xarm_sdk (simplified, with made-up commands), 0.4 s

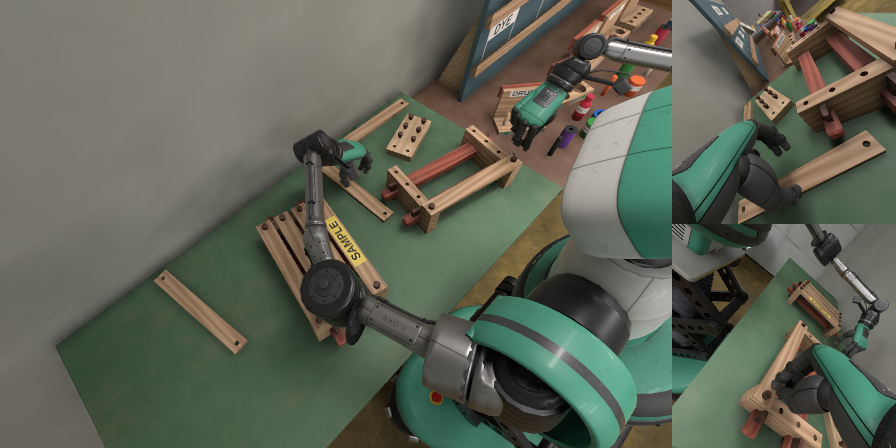R 320 -312 154, 0 -1 -100, 12 99 -1, 0, tips 16 48 122, 25 52 126, 5 49 124, -10 43 56, -22 42 51. L 594 -7 69, -1 -5 -100, -4 100 -5, 49, tips 15 -14 124, 24 -79 126, 6 -79 126, -10 -40 66, -22 -39 60. Base. Camera 157 421 828, 41 -32 -85, -69 -72 -6
right.set_servo_cartesian([320.1, -311.5, 154.0, -179.6, 0.1, 173.3])
right.set_gripper_position(0)
right.move_thumb(15.6, 47.6, 122.5)
right.move_index(25.0, 51.9, 126.0)
right.move_middle(5.2, 49.3, 123.5)
right.move_ring(-10.3, 42.8, 56.3)
right.move_little(-22.1, 41.6, 51.3)
left.set_servo_cartesian([594.0, -6.5, 68.9, -177.1, -0.4, -177.7])
left.set_gripper_position(437)
left.move_thumb(14.8, -14.4, 124.4)
left.move_index(23.9, -78.6, 125.9)
left.move_middle(5.9, -78.9, 125.8)
left.move_ring(-9.8, -40.2, 65.9)
left.move_little(-21.5, -38.8, 59.6)
base.move(0.0, 0.0, 0.0)

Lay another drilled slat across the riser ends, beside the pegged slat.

right.set_servo_cartesian([319.9, -311.5, 153.9, -179.7, 0.1, 173.3])
right.move_thumb(14.6, 46.6, 122.4)
right.move_index(24.9, 50.7, 126.0)
right.move_middle(5.3, 51.8, 124.9)
right.move_ring(-10.3, 41.8, 59.2)
right.move_little(-21.1, 40.6, 53.7)
left.set_servo_cartesian([613.2, -1.8, 52.5, -176.9, -0.1, -179.9])
left.set_gripper_position(429)
left.move_thumb(14.8, -14.8, 124.6)
left.move_index(24.2, -78.9, 125.9)
left.move_middle(5.9, -78.2, 125.3)
left.move_ring(-9.8, -40.3, 65.7)
left.move_little(-21.3, -38.8, 59.8)
base.move(0.1, 0.0, 0.0)
